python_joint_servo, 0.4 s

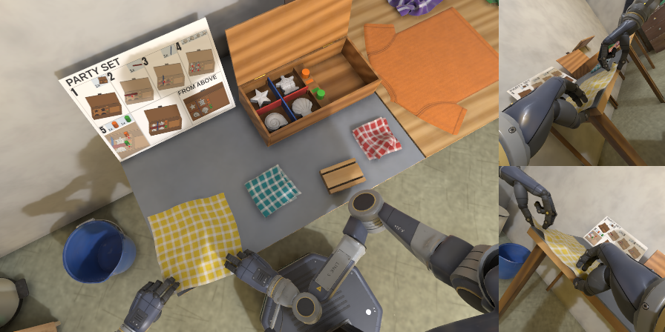R joints -15 44 -96 94 -26 -83 89, 342 213 8, 48 26 -83, 73 40 55, 23, tips 15 29 124, 24 67 125, 6 67 125, -10 40 66, -21 39 59. L joints 97 43 -64 65 113 -100 -96, 370 401 8, 32 -54 -78, -39 67 -63, 14, tips 15 -34 123, 24 -64 125, 6 -62 125, -10 -40 65, -21 -39 59. Torso joints 483. Base. Camera 303 173 946, 29 -14 -95, -47 -88 -1
right.servo_j([-0.261, 0.774, -1.670, 1.642, -0.461, -1.455, 1.546])
right.gripper.move(0.023)
right.move_thumb(0.015, 0.029, 0.124)
right.move_index(0.024, 0.067, 0.125)
right.move_middle(0.006, 0.067, 0.125)
right.move_ring(-0.010, 0.040, 0.066)
right.move_little(-0.021, 0.039, 0.059)
left.servo_j([1.688, 0.746, -1.124, 1.135, 1.971, -1.753, -1.673])
left.gripper.move(0.014)
left.move_thumb(0.015, -0.034, 0.123)
left.move_index(0.024, -0.064, 0.125)
left.move_middle(0.006, -0.062, 0.125)
left.move_ring(-0.010, -0.040, 0.065)
left.move_little(-0.021, -0.039, 0.059)
torso.move(0.483)
base.move(0.000, 0.000, 0.000)

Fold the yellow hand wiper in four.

right.servo_j([-0.267, 0.786, -1.624, 1.664, -0.382, -1.463, 1.491])
right.gripper.move(0.012)
right.move_thumb(0.015, 0.033, 0.123)
right.move_index(0.024, 0.060, 0.126)
right.move_middle(0.006, 0.060, 0.125)
left.servo_j([1.699, 0.772, -1.142, 1.222, 1.905, -1.716, -1.602])
left.gripper.move(0.005)
left.move_thumb(0.016, -0.040, 0.123)
left.move_index(0.024, -0.059, 0.124)
left.move_middle(0.006, -0.057, 0.124)
left.move_ring(-0.010, -0.041, 0.065)
